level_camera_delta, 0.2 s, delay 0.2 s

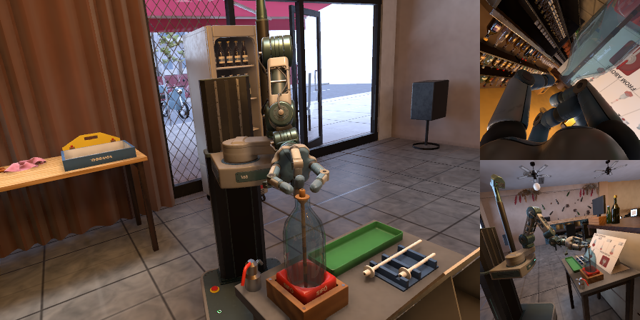R 109 246 620, -3 17 -98, 100 0 -3, 34, tips 0 -26 157, -11 0 136, 0 27 158, 23 0 98. Camera 523, -2 27 96, 100 9 0

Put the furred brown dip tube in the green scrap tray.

R500501488500500500501t500500500i497500498m500500500r501500500
